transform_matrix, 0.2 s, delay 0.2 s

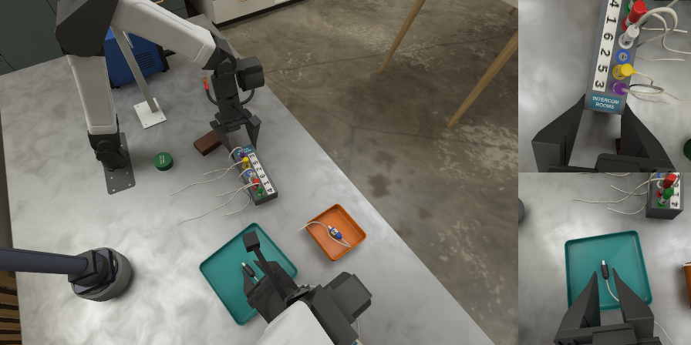R 287 -121 58, -14 56 -82, 95 32 5, 27. L 383 172 28, -1 -38 -92, -100 -1 1, 60. Camera 260 -237 606, 20 49 -85, 92 -39 -1
right matrix: -0.289 0.947 -0.142 0.287 0.769 0.318 0.555 -0.121 0.571 0.052 -0.820 0.058; gripper: 0.027
left matrix: 0.011 -1.000 -0.011 0.383 -0.924 -0.006 -0.381 0.172 0.381 0.014 -0.924 0.028; gripper: 0.060

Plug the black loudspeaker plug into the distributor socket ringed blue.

right matrix: -0.282 0.945 -0.164 0.281 0.771 0.325 0.548 -0.120 0.571 0.028 -0.820 0.039
left matrix: 0.011 -1.000 -0.012 0.383 -0.925 -0.006 -0.380 0.172 0.380 0.015 -0.925 0.028; gripper: 0.050
